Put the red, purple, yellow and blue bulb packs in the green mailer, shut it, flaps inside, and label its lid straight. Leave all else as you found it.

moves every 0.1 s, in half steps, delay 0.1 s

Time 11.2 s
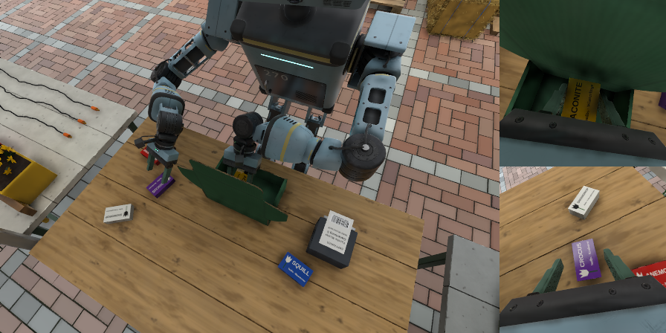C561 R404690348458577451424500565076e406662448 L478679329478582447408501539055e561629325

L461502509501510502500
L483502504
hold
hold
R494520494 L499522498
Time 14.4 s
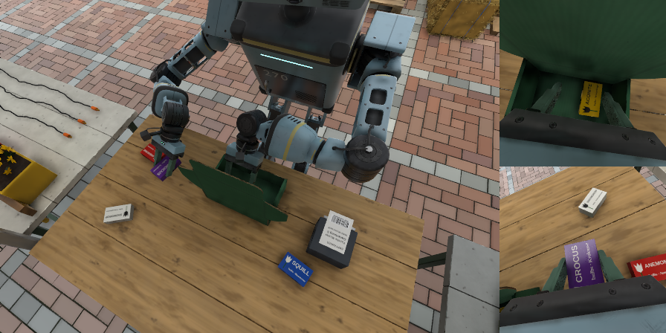C561 R414680350461576448420500561055e406661447 L483677332474583451411500546076e563629325

R605440521502490499500e493466454 L621464494506504494500e614470477
R613456504500490500500e492450431 L620466478506504494500e625474486
R618480482500488500500e502448412 L615472457507504496500e638480497
R616502461502488499500e516450401 L609480440505504497500e641484509
R608524442502490499500e526450398 L597484421505504497500e634486521
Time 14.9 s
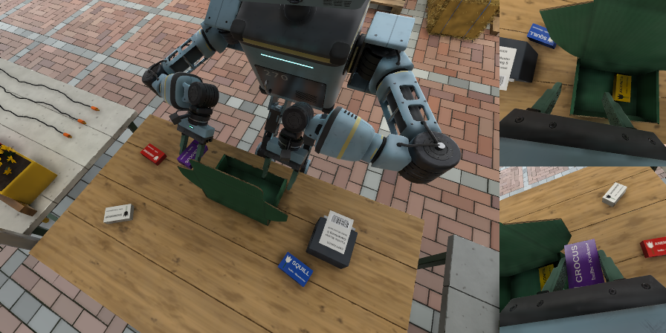C561 R443669352466576445415500552055e405652433 L515667327475586456413500550076e594623320

R598538435502490499500e539462404 L586490409e621490530
R587542435499490498500e549488419 L576496401503502498500
R580540440499492498500e549492429 L570500396504504495500
R561530455499494498500e541492446 L552516391506506494500
R541518468500496500500 L532532390507506496500
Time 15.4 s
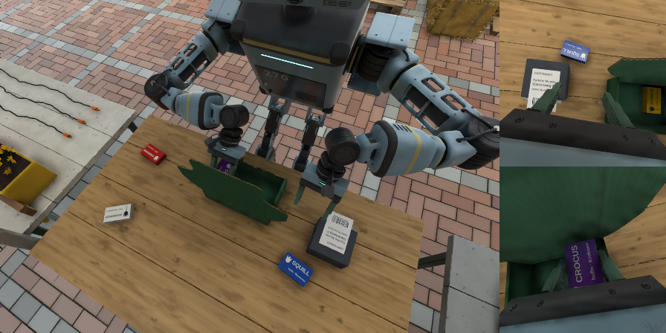C561 R467678336470576443411500546055e416645409 L536666301476589460415501553076e624620327

R521510484 L502558398508508494500
L473572410509510492500
L452580428509510492500
R497500499 L446574445507508493500
L454560463507506496500
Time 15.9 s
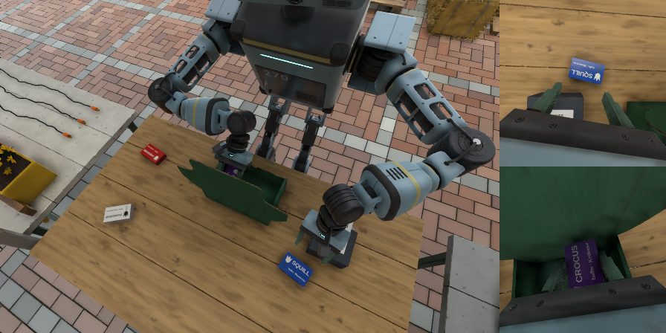C561 R471680333471576442410500545055e420645404 L533683277478593470420500560076e617626324

R500500500 L465544476503506498500
L481524489
hold
hold
hold
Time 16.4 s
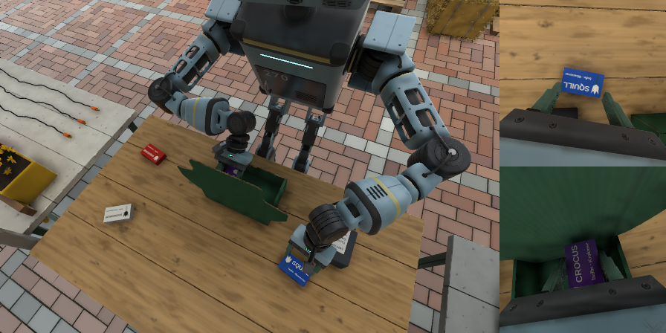C561 R471680333471576442410500545055e420645404 L527690272479594473422500562076e606630322

hold
hold
R502516503 L500500500500500500534
R503534505500498500500 L499502498
R502550503 L496518493
R500556500 L489534488500498500500e479508497
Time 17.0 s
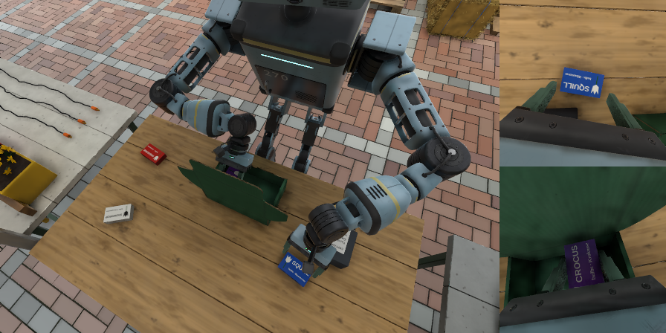C561 R472685334472576442410500544055e420647405 L527691272478594473422500562102e606630322

R502554499 L487548484
R500544500 L488548482500498500500
R501534502 L490548485
R500524500 L491538487500498500500
R500514500 L494522492
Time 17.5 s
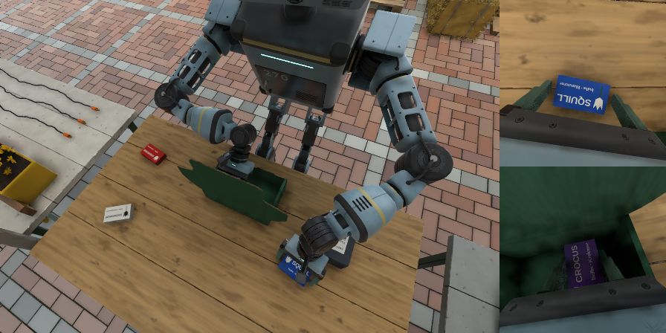C561 R472697333472576442410500544055e421653407 L524703268479594473421500561110e600635322

hold
hold
hold
R500500500500500500521 L500500500500500500482
hold
hold
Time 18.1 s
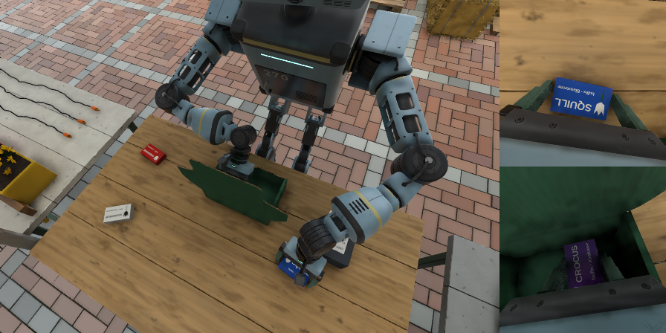C561 R472698333472576442410500544056e422654407 L523705267479594473420500560102e598636322

hold
R500496500 L500496500
R500478500 L501476502500500500497
R498454501 L504448502500504500500
R493426504e487460492 L513420508500512500500
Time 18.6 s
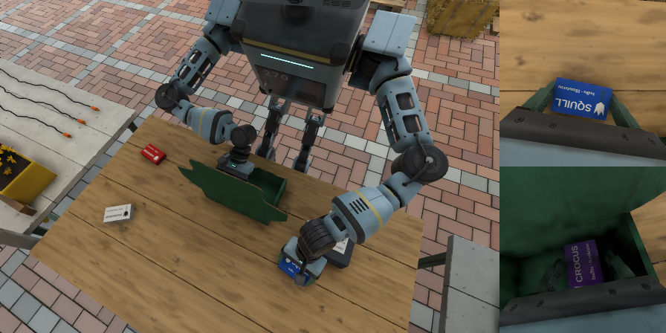C561 R472696334472576442410500544076e422653407 L524703267479594473420500560094e598636322

R483408511500502500500e478450496 L524404518500524500500
R462406526e464450514 L538392525500536500500
R441414542500504500500e449454539 L547390534502546499500
R425422550500504500500 L548390543502552499500
R417434555500506500500 L544394552502554499500
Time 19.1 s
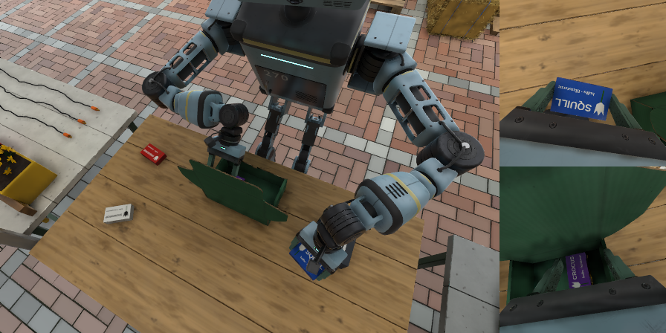C561 R464674339471576442411500545076e413641410 L531677273473594479438500579094e612625323

R410456560500506500500 L531414575502556499500
R404476562500506500500 L512436598502554499500
R402502563500506500500e451484614 L488470611502544499500e523486513
R403524564501506502500e463488621 L468500618500534500500
R407542562501506502500e474494623 L453526618502528499500
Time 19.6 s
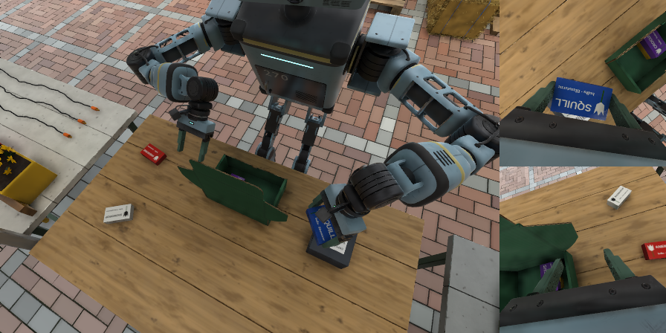C561 R439664354468576444413501550076e398634435 L536657294466594493481501598094e624618327

R407546559500506500500e484492624 L445536611503524501500
R409550558502506499500e491488619 L433544602503526501500
R407550559500506500500e501480613 L422544593500530500500
R408550561500506500500 L410546577500536500500
R410548560500506500500 L404548562502538499500
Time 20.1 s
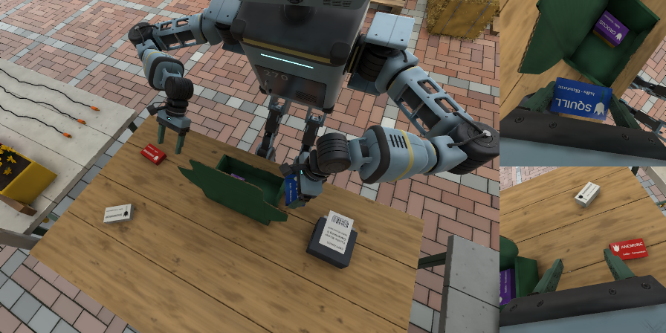C561 R414677371465577446416500554076e395631467 L520667322466594502507501600094e614621323

R416546554 L403550543502540499500
R424540548500504500500 L407544526501538502500
R442530539500504500500 L426534516501530502500
R460522527 L450522507500522500500
R480510513500502500500 L475512502
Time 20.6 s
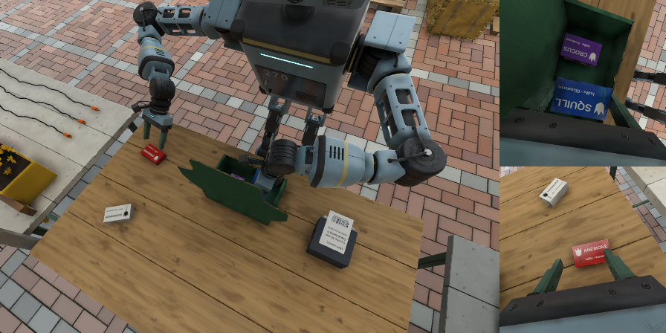C561 R393688384463577448418500558076e398625486 L495678333469594514540499592094e589628320

hold
hold
hold
R500500500500500500534 L500520500498500501500
R499504498 L499546498
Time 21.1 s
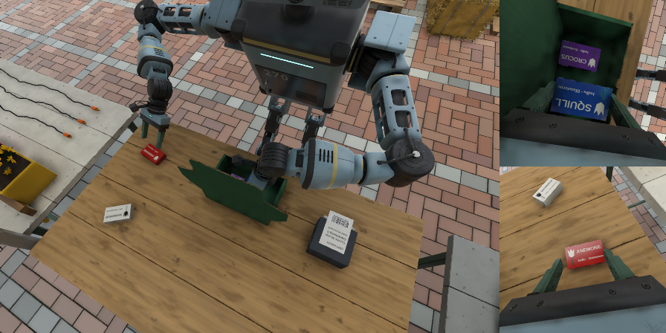C561 R391689386463577448419500558076e398624488 L492680333470594515544500590094e585629320

R494520494 L499564498e498526504
R489536488 L499568498e496528505
R486548483 L497568499501502502500e496532505
R484552484 L499562498
R487548484 L500548500500500500500
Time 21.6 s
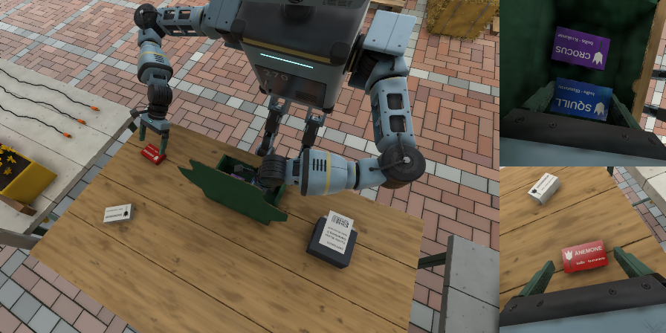C561 R389696384463577448419500558110e397627485 L492696333469594515544500590094e584636321

R488538486 L500532500
R493524493 L500516500
L500504500
hold
hold
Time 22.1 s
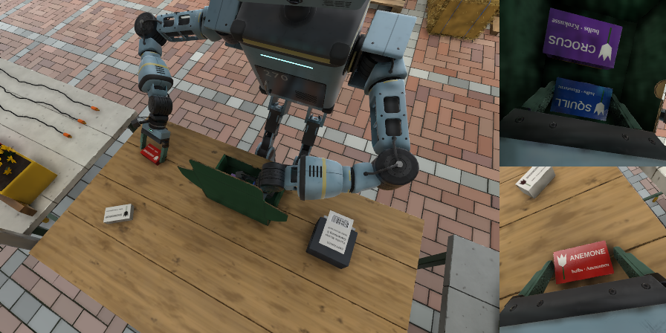C561 R386705381463577448419500558110e397632481 L492704333469594515544500590094e584640322

hold
R500500500500500500482 L500500500500500500510
hold
hold
hold
R500496500 L500496500
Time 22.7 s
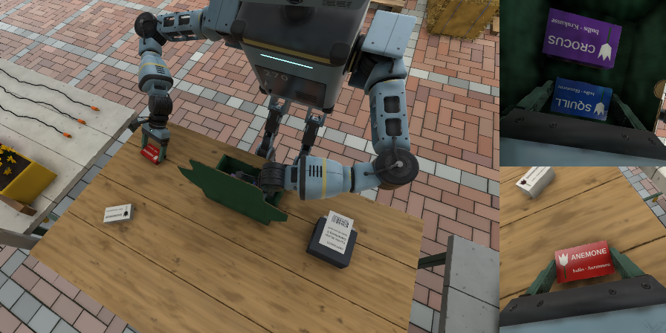C561 R386704381463577448419500558094e397632481 L492704333469594515544500590104e584640322

R503478501500498500497 L500476500
R508454497500496500500 L500452500
R533438488500486500500 L503422498501500502500
R567434477500474500500 L514404496503500505500
R594446468500462500500 L543410486509500518500
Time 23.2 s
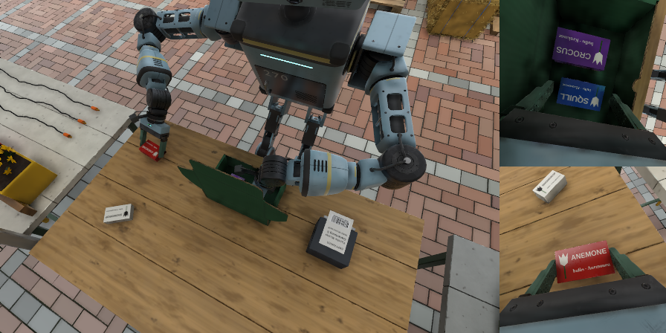C561 R391694380467577445415500552094e397629482 L492691332468594516544500590104e585636321

R613458461500454500500e494498480 L574428475518502531500
R622466460500452500500e492502467 L595446466525502541500
R622466460500452500500 L601456464527502544500
R621472462500450500500 L601460464526502545500
R622472460500450500500 L599458461527502547500
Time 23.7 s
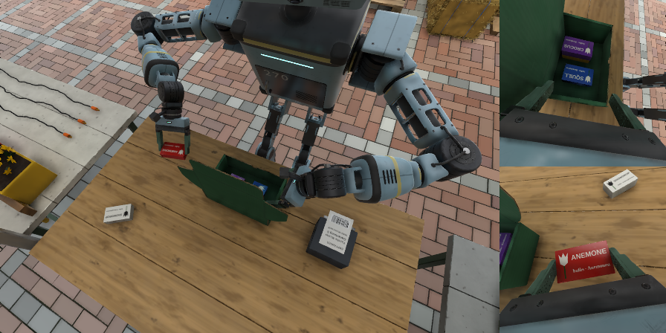C561 R422684370492577437401500513094e396629476 L514674325441575531546499589104e616635326

R620476453500450500500 L590458447530504549500
R618480450500448500500e497514413 L571458433531504554500
R613486446499448498500e503510404 L531462417531502554500
R609490444499448498500e510512400 L492466405529502550500
R605498442502448499500e517516395 L460478407524502544500
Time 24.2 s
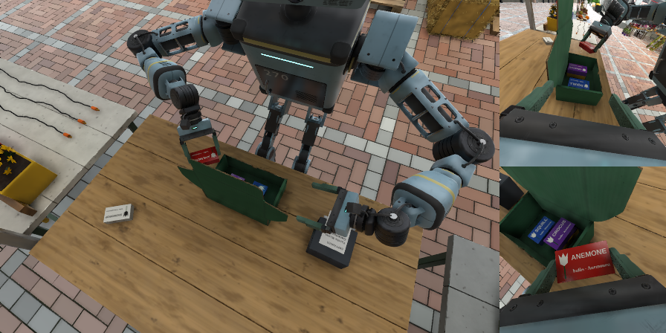C561 R454678357522577440406500465094e395633455 L532662308416530546548499588104e634641336

R600500438502448499500e527512389 L442484416519502536500
R601504435499448498500e536510387 L445492438514502524500
R604506433499446498500 L456494455510502515500
R599504436499448498500 L474498476506500508500
R591506442499452498500
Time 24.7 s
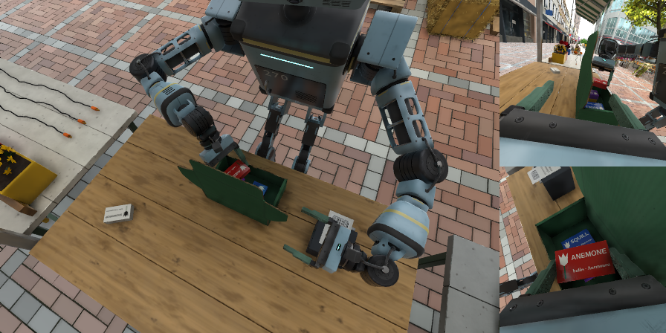C561 R482679340548577458434500425094e403637425 L521658290413501549549500587104e609650328

R569504456497462499500 L497500499
R549502470498472501500
R525500483500486500500 L498500501
hold
R500500500
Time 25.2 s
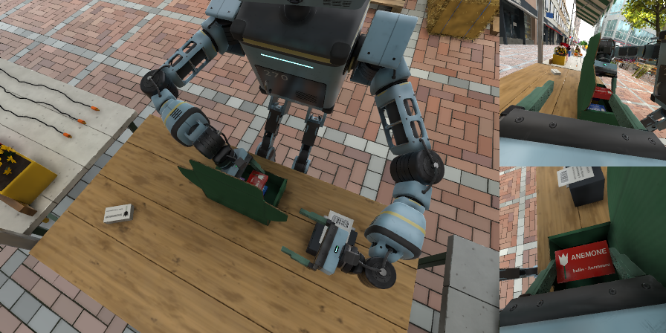C561 R496680331558577472455500411094e415639407 L520659289413500549549500587104e607651328

hold
R500502500 L500500500500500500506
R500520500
R500544500500498500500
R501560502
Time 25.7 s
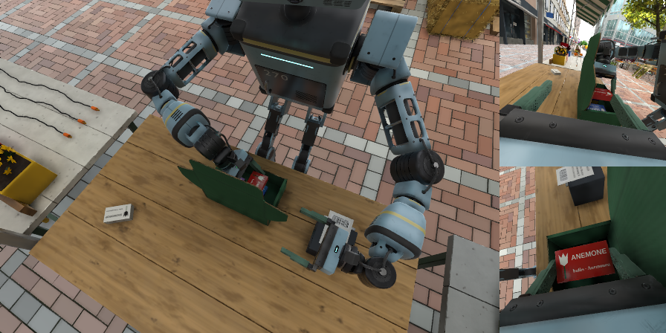C561 R496683331558577472455500411094e415640407 L520659289413500549549500587110e607651328

R501564502
R501556502e505520504
R500540500
R497520499
R498508501
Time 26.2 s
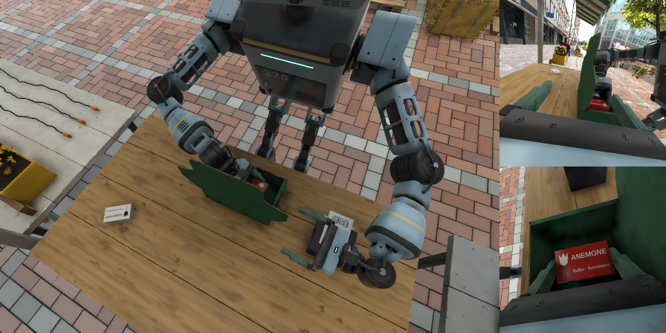C561 R496697331558576472456500410094e417647408 L520659289413500549549500587110e607651328

hold
hold
R500500500500500500510
hold
hold
hold
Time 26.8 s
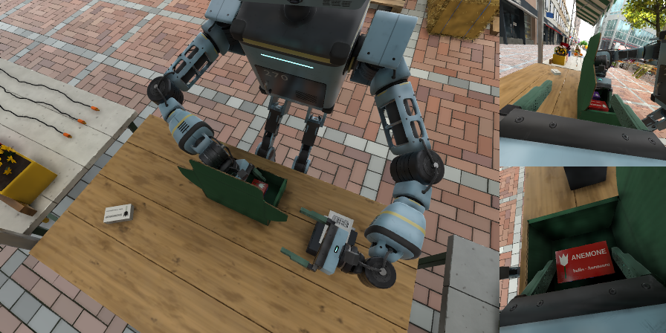C561 R496697331558576472456500410104e417647409 L520659289413500549549500587110e607651328

R500492500
R500470500
R493444504499500498500
R477422516497500495500
R455424530495498489500
R426446547491498482500
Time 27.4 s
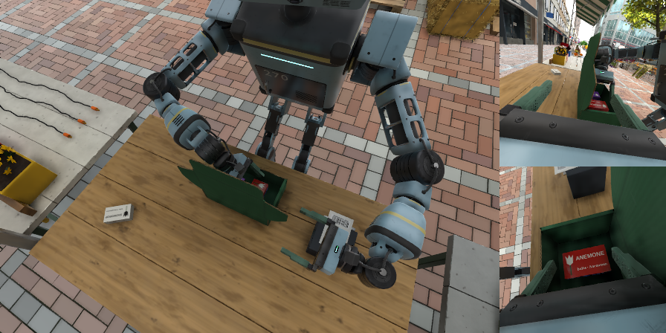C561 R494686333559575471456500410104e414643410 L520659289413500549549500587110e607651328

R406472560490498478500
R398480563489498476500
R397482566488498474500
R399482565488498474500
R399482565489498476500e481498604
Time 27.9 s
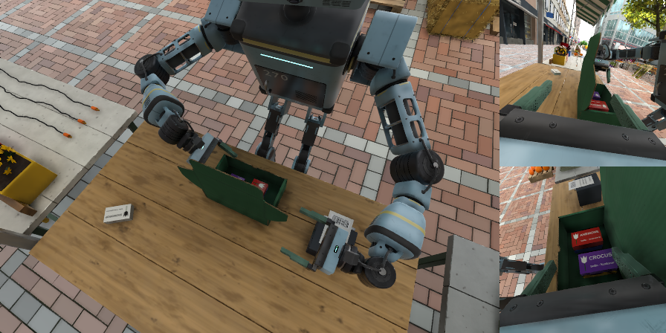C561 R470677348573559465457500410104e400645439 L520659289413500549549500587110e607651328

R398482563489498476500e487492593
R398478556488496472500e494494574
R392472540486496468500
R396464509484496465500
R416458460483496463500
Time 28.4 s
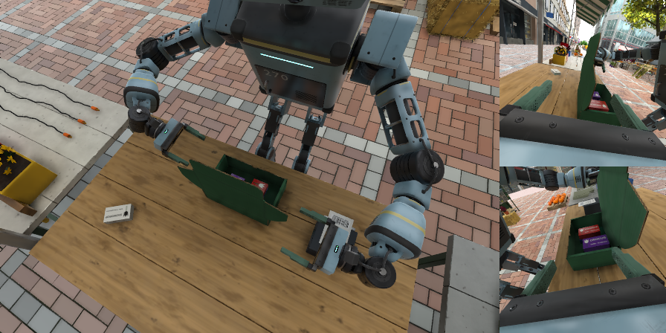C561 R441671363585535462459501409104e397644461 L520659289413500549549500587110e607651328

R442456416483498463500
R472462396486498471500
R492470402490498478500
R502476424494498484500
R503486450496500491500
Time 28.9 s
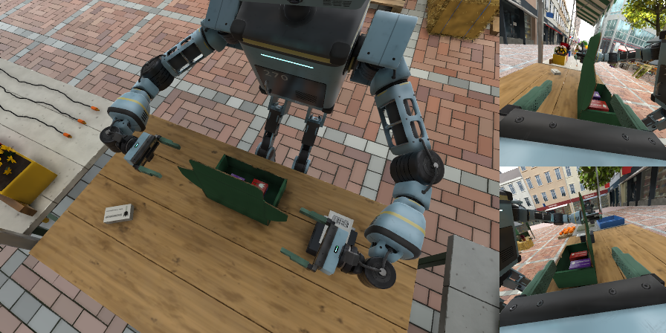C561 R427661344592504461461500408104e403652439 L520659289413500549549500587110e607651328

R502494474
hold
hold
hold
R519500489500498500506 L479500509500502500500
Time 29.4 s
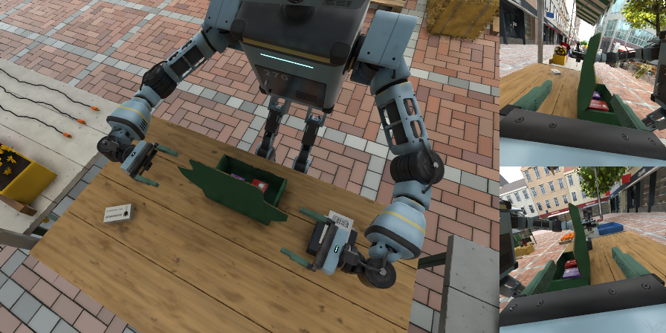C561 R428659338592500461461500408104e406652431 L520659289413500549549500587110e607651328

R540500478 L455500518
R560500465500496500500 L431500527502504499500
R570500458502496499500e517502467 L421500533502506499500e457500493
R576498459502494499500 L420500534500504500500
R570498468 L427500534500504500500
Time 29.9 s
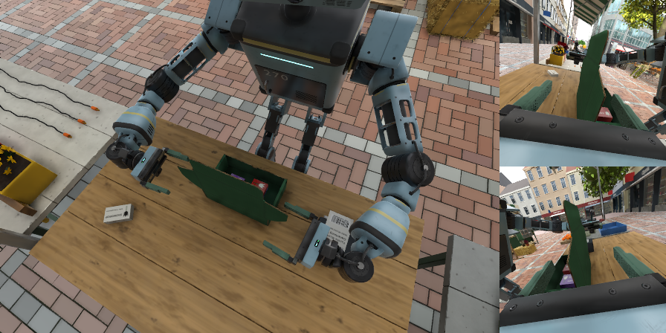C561 R439659331593500463463500407110e409653426 L507659294414500552552499586110e600652327

R558500486500498500500 L451500535
R543500503 L475500538
R534500516 L494500538500498500500
R531498521500504500500 L498500537498496501500
R532498522500506500500 L499500539498494501500
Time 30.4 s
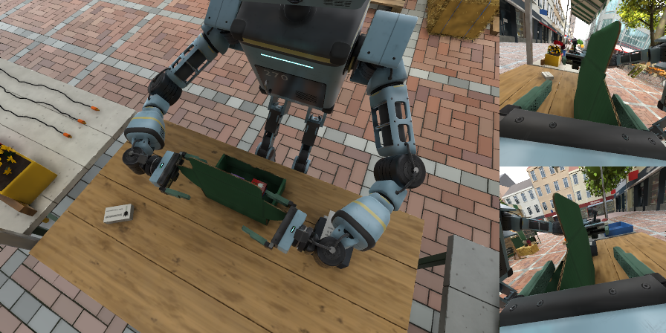C561 R454659328594500465465500406110e411656425 L496659304415500553553499585110e597654327

R540498524500508500500 L494500545500492500500
R550498517500510500500 L486498550501490502500
R554498512500512500500 L480498549501488502500
R555500507 L473500547500490500500
R553500501499504498500 L469500544498494501500
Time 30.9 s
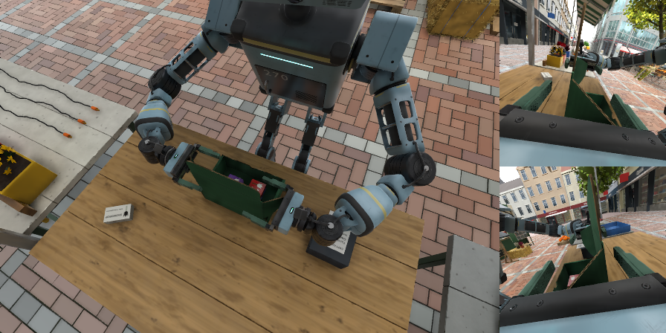C561 R464658334591501458458500409110e408659435 L494659315411500546546499589110e607657331

R550502496496502501500 L468500538497498502500e493504500
R542504498492502503500 L472504533493500504500e490504499
R532512512482502509500 L489508531482500509500
R522518526471500514500e500514522 L508514533471500514500
R522526533464498519500 L513518537464500519500
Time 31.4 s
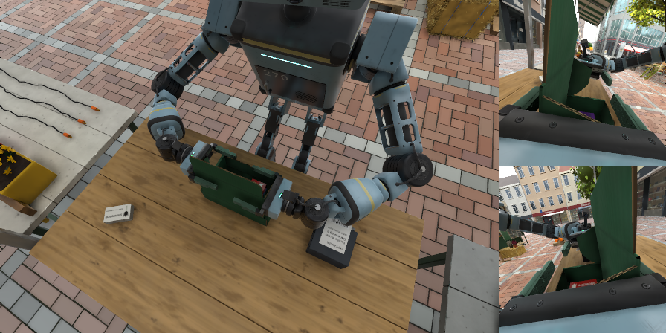C561 R475659335589500455455492411110e409662435 L488660324410500544544507590110e606659332

R522530533462498518500 L513522537461502521500
R521532532462498518500 L512526536460502519500
R520536530463498520500 L512528533459502518500
R518534527466498518500 L512530526463500513500
R514530522473498513500 L513532513466494503500
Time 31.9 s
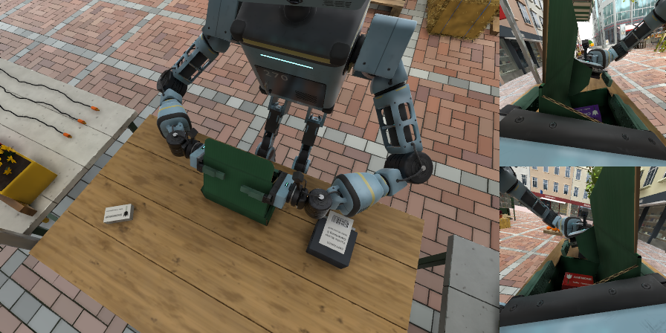C561 R479667343589500455460455420110e411668443 L492666333410500543539545581110e612666337

R508520516484498508500 L514532493475488488500
R501510509 L516530477482482476500
R498504504 L514522474487482477500
R498504504 L511516481492488484500
R498504504 L506508491496494491500
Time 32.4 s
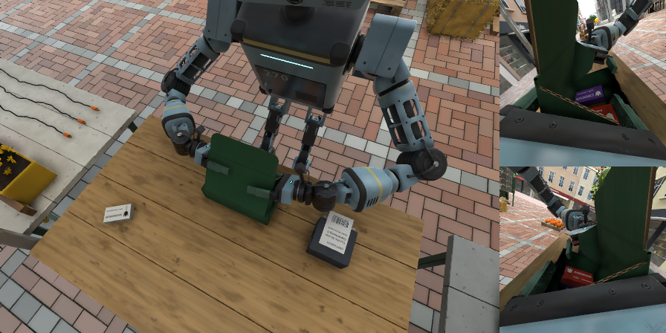C561 R481671347590500456464442427110e413671447 L495673331407518531536557574110e619660337

L502502496
hold
hold
L500500500500500500460
L500500500500500500460
